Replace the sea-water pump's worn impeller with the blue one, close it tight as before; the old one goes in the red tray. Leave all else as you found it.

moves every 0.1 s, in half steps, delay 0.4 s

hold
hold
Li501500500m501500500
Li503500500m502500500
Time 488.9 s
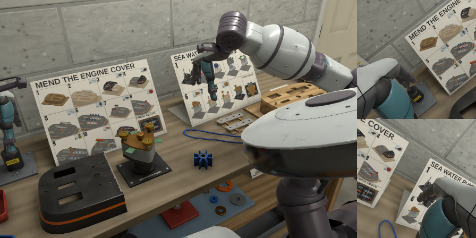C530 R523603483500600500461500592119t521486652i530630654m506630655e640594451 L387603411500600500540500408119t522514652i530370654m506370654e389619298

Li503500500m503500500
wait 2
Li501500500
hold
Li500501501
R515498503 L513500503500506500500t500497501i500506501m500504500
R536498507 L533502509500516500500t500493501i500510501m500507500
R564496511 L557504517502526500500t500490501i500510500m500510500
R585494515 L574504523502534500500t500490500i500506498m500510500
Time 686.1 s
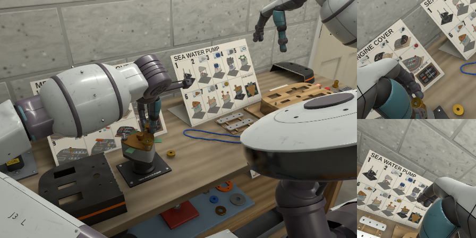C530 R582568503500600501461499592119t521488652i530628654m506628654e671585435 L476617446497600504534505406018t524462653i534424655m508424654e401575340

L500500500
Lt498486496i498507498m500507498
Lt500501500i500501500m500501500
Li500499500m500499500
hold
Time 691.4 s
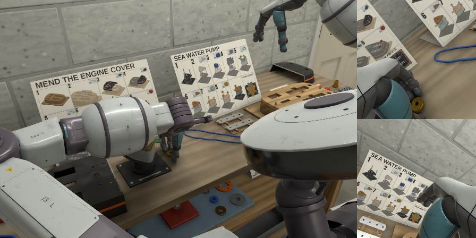C530 R582568503500600501461499592119t521488652i530628654m506628654e671585435 L492649452498600504539504408034t522470653i534415654m509416654e408586359

Lt501492497i499506498m500505498
Lt501488496i499507498m500505497
Lt501491498i500505499m500504499
Lt501490498i499506499m500505499
L502498500
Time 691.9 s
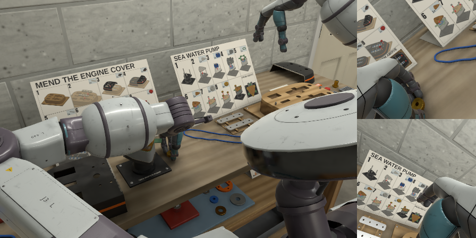C530 R582568503500600501461499592119t521488652i530628654m506628654e671585435 L492649452498600504539504408023t522465653i533421654m509423654e408586359

L500486500t501489498m499506498
L500470500t501489497i499506498
L500446500500502500500t501488497e500470490
L500426500500504500500e501462487
L500408500t501487496i499507498m500506497e506456489
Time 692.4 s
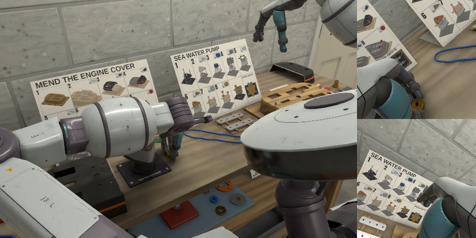C530 R582568503500600501461499592119t521488652i530628654m506628654e671585435 L492649452498600504539504408021t522464653i533422655m509423655e408585359

L498398498500504500500t501486496m500507497e505454485
L487396495t501485496i499508498e501454475
L471400490500504500500e492460463
L448420478500504500500e476480444
L426440469500504500500e464496426
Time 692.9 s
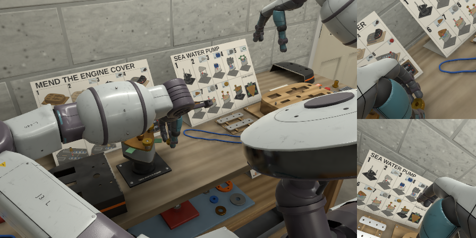C530 R582568503500600501461499592119t521488652i530628654m506628654e671585435 L492633452499600504537504407021t522464653i533422654m509424654e409578356

L410458462500504500500e458512415
L406466461500504500500e459516411
L406470461498504500500e463518414
L410474462498504500500e468520417
L426498467e473526428
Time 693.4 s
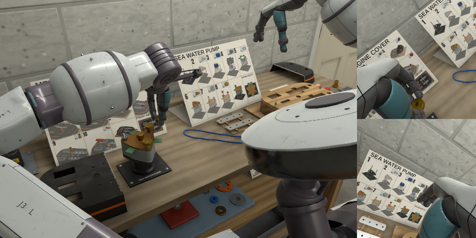C530 R582568503500600501461499592119t521488652i530628654m506628654e671585435 L479609446499600505533505406020t522464653i534422654m509424654e402571339

L444526475500502500500e480528445
L471540488500504500500
L489536498
L500524502
L502514500
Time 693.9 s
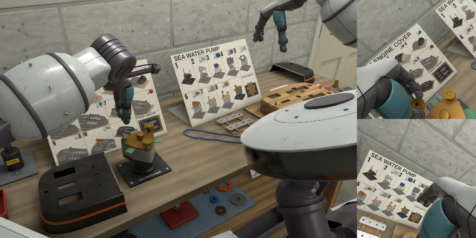C530 R582568502500600501461499592119t521488652i530628654m506628654e671585435 L456604436499600504530504405020t522464653i534422654m509424654e394578318

hold
hold
hold
hold
L502500502
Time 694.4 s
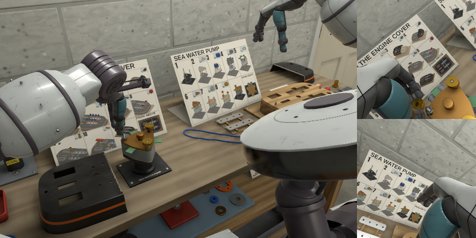C530 R582568503500600501461499592119t521488652i530628654m506628654e671585435 L454611435499600504528504404020t522464653i534422654m509424654e393581317

L504502501
L508502498
L510502498
L510502500
L508504500
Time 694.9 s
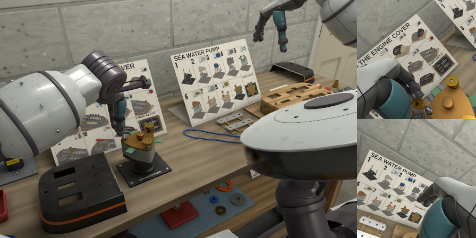C530 R582568503500600501461499592119t521488652i530628654m506628654e671585435 L454612435499600504528504404020t522464653i534422654m509424654e393581317

L506506499
L504508499
L500510500
L500498500
hold
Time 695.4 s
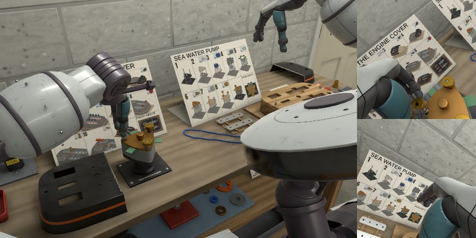C530 R582568503500600501461499592119t521488652i530628654m506628654e671585435 L456613435499600504528504404020t522464653i534422654m509424654e393581318

hold
hold
hold
hold
hold
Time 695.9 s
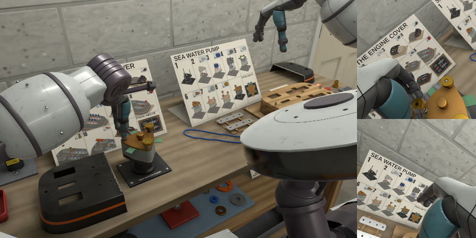C530 R582568503500600501461499592119t521488652i530628654m506628654e671585435 L456613435499600504528504404020t522464653i534423654m509424654e393581318

L498500500
L498502502
hold
L498502500
L498502498
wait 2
L502500500
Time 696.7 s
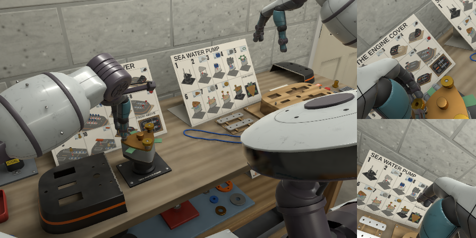C530 R582568502500600501461499592119t521488652i530628654m506628654e671585435 L456613435499600504528504404020t522464653i534423654m509424654e393581318

hold
L502502500
hold
hold
L502500502
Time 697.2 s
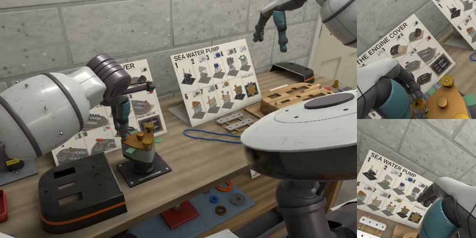C530 R582568503500600501461499592119t521488652i530628654m506628654e671585435 L456613435499600504528504404020t522464653i534423654m509424654e393581318

hold
L498502502
hold
L498502502
hold
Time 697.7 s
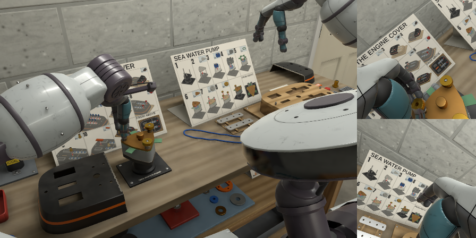C530 R582568503500600501461499592119t521488652i530628654m506628654e671585435 L457613435499600504528504404020t521464653i534423654m509424654e393581318

L498500500
L500500500
hold
hold
hold
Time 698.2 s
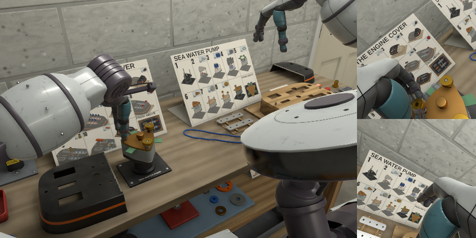C530 R582568503500600501461499592119t521488652i530628654m506628654e671585435 L456613435499600504528504404020t521464653i534423654m509424654e393582318

L498502502
hold
L496500503
hold
L496502501
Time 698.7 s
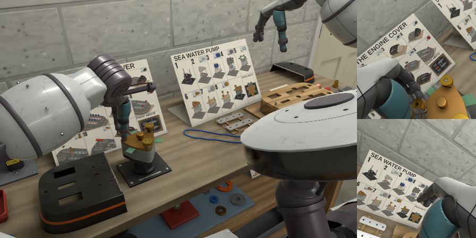C530 R582568503500600501461499592119t521488652i530628654m506628654e671585435 L456614435499600504528504404020t521464653i534423654m509424654e393582318

L498502498
hold
L500500498
L502502498
L504502497
